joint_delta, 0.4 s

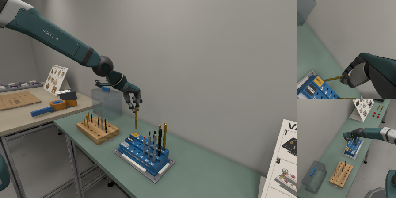R joints 33 13 110 13 -22, 533 -305 203, 0 -27 -96, 96 -27 7, 0, tips 15 36 124, 16 54 126, 7 44 65. Torso joints 618. Base. Camera 15 -613 460, 85 40 -33, 43 -90 2

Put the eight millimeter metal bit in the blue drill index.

R583563425512497500t501508498i501493498m500500500 B500500500
